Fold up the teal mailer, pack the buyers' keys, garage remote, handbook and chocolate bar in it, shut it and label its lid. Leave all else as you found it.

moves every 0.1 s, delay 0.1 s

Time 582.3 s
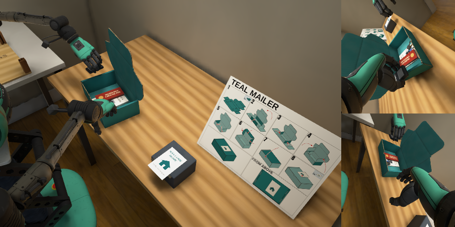C547 R438676403501600508506492600062t515508625i521586626m504586625r488586622l472588609e419619294 L415682487527594519439502579037t515480624i521427625m504428625r487433621l472431609e308636518

L527498456500508500500t500487498i500507499
L521498467500506500500
L514499478500504499500
L506499489
hold
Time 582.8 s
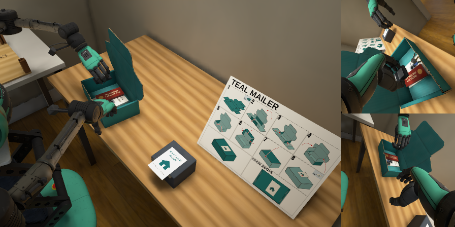C547 R439676403501600508506492600062t515508625i521586626m504586625r488586622l472588609e419619294 L424681472529594516446502584037t515480624i521427626m504427625r487433621l472431609e322641518

hold
L500500500500501500500
hold
hold
hold
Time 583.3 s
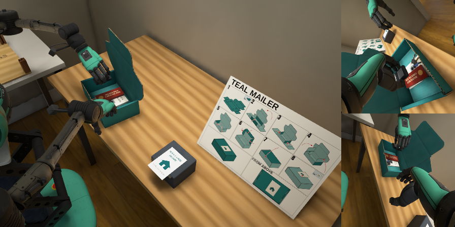C547 R438676403501600508506492600062t515508625i521586626m504586625r488586622l472588609e419619294 L424681472529594516447502585037t515480624i521427626m504427625r487433621l472431609e323641518

hold
hold
L499499500
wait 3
L501505501
L503512502
L504523502
L505531502
L503534502e501508498
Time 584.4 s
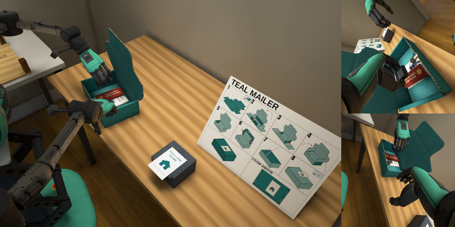C547 R438676403501600508506492600062t515508625i521586626m504586625r488586622l472588609e419619294 L425686472529594516447502585037t515480624i521427626m504427625r487433621l472431609e323643518

L501530501
L500522500t500485496i500508498
L500517500t500487497i500507498
L500513500
L500511500
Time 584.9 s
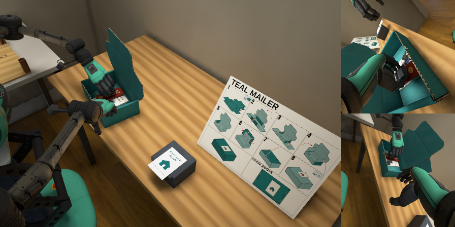C547 R438676403501600508506492600062t515508625i521586626m504586625r488586622l472588609e419619294 L426700473529594516447502585037t515479624i521427625m504427625r487433621l472431609e324647517

L500507500
L500504500
L500502500
hold
hold
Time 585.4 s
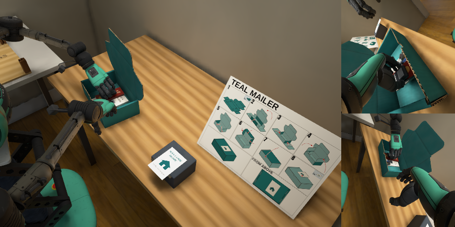C547 R438676403501600508506492600062t515508625i521586626m504586625r488586622l472588609e419619294 L426703473529594516447502585037t515480624i521427625m504427625r487433621l472431609e324648516

Lt501493499i500503500m500503499
Lt500499500i500500501m500500501
Lt500501500i500499500m500499500r500499500l500499500
Lt500501500i500498500m500498500r500498500l500498500
Lt500502500i500497500m500498500r500497500l500497500
Lt500502500i500497500m500497500r500496500l500496500
Lt500506500i500492500m500494500r500490500l500490500
Lt500505500i500491500r500490500l500489500
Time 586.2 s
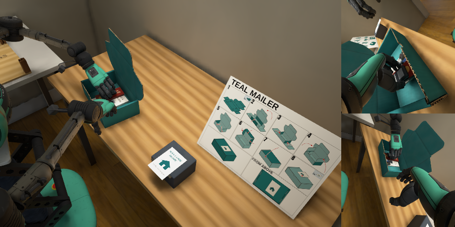C547 R438676403501600508506492600062t515508625i521586626m504586625r488586622l472588609e419619294 L426703473529594516447502585043t515483624i521426625m504425626r487430621l472428609e324648516

Lt500503500i500491500r500492500l500492500
Li500499500
Li500502500l500499500
hold
L500498500i500502500
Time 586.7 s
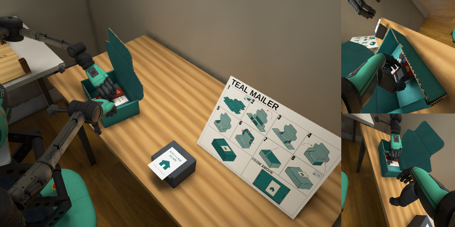C547 R438676403501600508506492600062t515508625i521586626m504586625r488586622l472588609e419619294 L426703473529594516447502585053t514487624i521418625m504419625r487419621l472417609e324648516

L500495500
L500486500
L499473500
L499461500
L500453499
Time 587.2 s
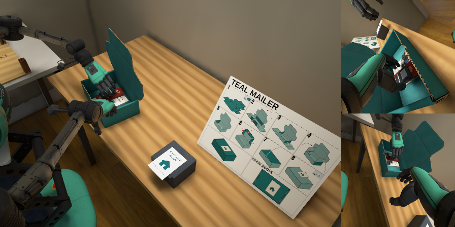C547 R438676403501600508506492600062t515508625i521586626m504586625r488586622l472588609e419619294 L426696473529594516447502585053t514487624i521420625m504419625r487419621l472417609e324645517

L500457500
L500467500
L500481500
L500491500
hold
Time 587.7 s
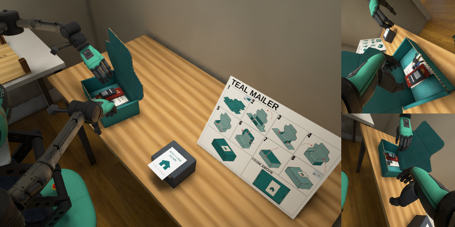C547 R438676403501600508506492600062t515508625i521586626m504586625r488586622l472588609e419619294 L426680473529594516447502585053t514487624i521420625m504419625r487419621l472417609e324641518

hold
hold
R500497500e500495501 L500497500
R499490500e499482501 L500490499e500499497
R499480500e497468502 L500480499e500498494
R499473500501500499500e496461502 L499473500500501499500e500496492
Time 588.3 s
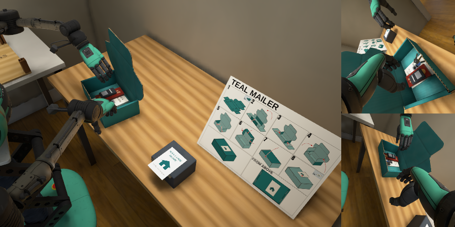C547 R438673403501600508506492600062t515508625i521586626m504586625r488586622l472588609e419613294 L426677473529594516447502585052t514487624i521420625m504419625r487419621l472417609e325641517

R499472499e496461502 L499472500e500492492
R500476499e498464503 L499477500e500490492
R501479500e499466504 L500480500e501489492
R501481500e500468504 L501481500e501490492
R500484500e500469504 L501483500e501491491
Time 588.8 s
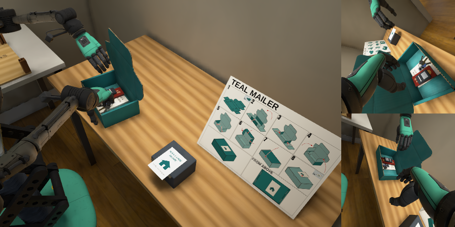C547 R438660403501600509506491599062t515508625i521586626m504586625r488586622l472588609e418594295 L426664473530594515448503585052t514487624i521420625m504419625r487419621l472417609e324636513

R500489500e501474505 L500490500500499501500e500495491
R500497500499500501500e502486504 L500497500e501501494
hold
hold
hold
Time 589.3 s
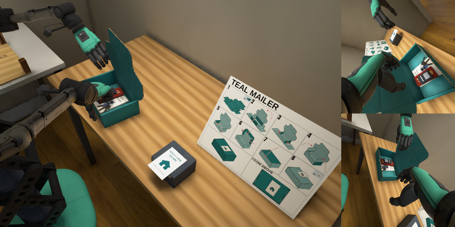C547 R438657403500600508506492600062t515508625i521586626m504586625r488586622l472588609e418588297 L426661473529595515447502585052t514487624i521420625m504419625r487419621l472417609e325636511

hold
hold
B497496502
R500499500 B491489506
B484481511
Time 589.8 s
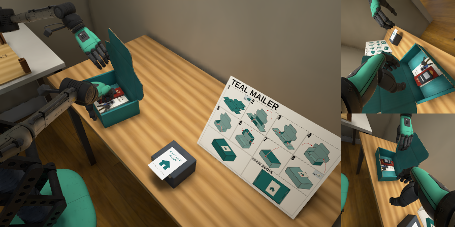C547 R438657403500600508505492600062t515508625i521586626m504586625r488586622l472588609e418588296 L426661473529595516447502585052t514487624i521420625m504419625r487419621l472417609e325636510

B478474516
B473467519
B470464521
B470463522
B472465521
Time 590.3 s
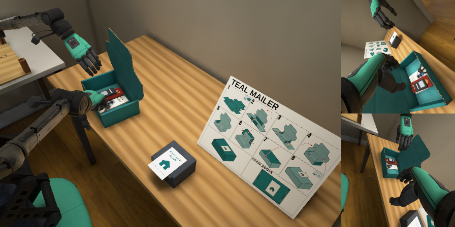C547 R434657389500600508499492600062t515508625i521586626m504586625r488586622l472588609e421588280 L417661458528594517442502581052t514487624i521420625m504419625r487419621l472417609e312636487

B475469518
B480476514
B486483510
B493491505
hold
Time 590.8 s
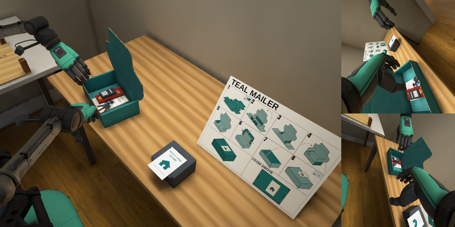C547 R431657378499600508494492600062t515508625i521586626m504586625r488586622l472588609e423588271 L411660446527594519438502578052t514487624i521420625m504419625r487419621l472417609e306636473

hold
hold
hold
hold
hold
